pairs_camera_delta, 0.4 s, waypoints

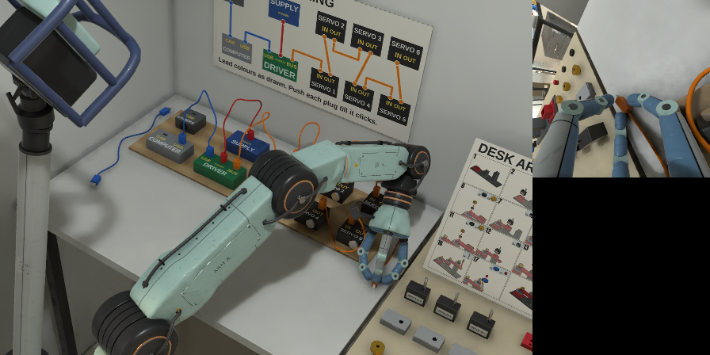R 233 206 1546, -27 96 -8, 17 13 98, 23, tips 0 -20 146, 17 9 146, -17 9 146. Base. Camera 1152, 5 -77 -64

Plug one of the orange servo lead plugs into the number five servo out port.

position x=+0 y=+2 z=+1 grip=-11 thumb thumb_x=+0 thumb_y=+7 thumb_z=+0 index index_x=-6 index_y=-2 index_z=+0 middle middle_x=+6 middle_y=-2 middle_z=+0
